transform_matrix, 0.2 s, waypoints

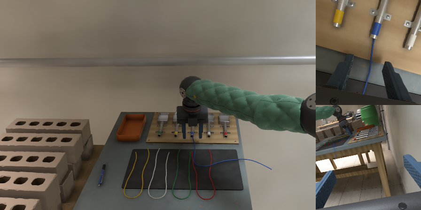R 474 -51 931, 56 83 -7, 83 -56 -3, 110. L 749 660 860, 20 -14 -97, -57 -82 0, 48. Camera -308 1452 1544, 79 -48 -39, -54 -84 -5
right matrix: 0.062 0.829 0.556 0.474 0.045 -0.559 0.828 -0.051 0.997 -0.027 -0.072 0.931; gripper: 0.110
left matrix: 0.796 -0.573 0.195 0.749 -0.557 -0.820 -0.135 0.660 0.237 -0.001 -0.971 0.860; gripper: 0.048

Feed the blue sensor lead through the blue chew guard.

right matrix: 0.061 0.828 0.557 0.473 0.044 -0.559 0.828 -0.051 0.997 -0.026 -0.071 0.931
left matrix: 0.793 -0.560 0.242 0.727 -0.537 -0.829 -0.157 0.674 0.288 -0.005 -0.958 0.867
